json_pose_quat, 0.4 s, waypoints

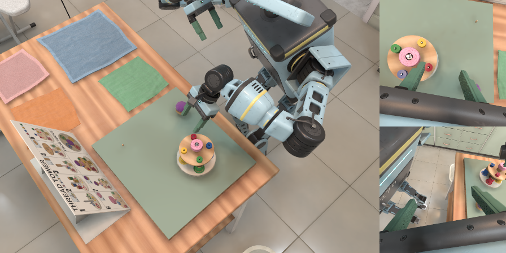R 326 -61 274, -21 74 -64, 83 48 28, 110. L 539 208 176, 47 1 -88, 10 -99 4, 69. Base. Camera 816 773 1202, -22 -46 -86, -90 43 0
{"right": {"position": [0.326, -0.061, 0.274], "rotation": [0.283, -0.405, -0.811, -0.313], "gripper": 0.110}, "left": {"position": [0.539, 0.208, 0.176], "rotation": [0.005, 0.969, 0.052, 0.242], "gripper": 0.069}, "base": [0.000, 0.000, 0.000]}

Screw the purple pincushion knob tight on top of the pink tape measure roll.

{"right": {"position": [0.326, -0.061, 0.275]}, "left": {"position": [0.520, 0.119, 0.137], "rotation": [0.001, 0.979, 0.200, 0.050]}}
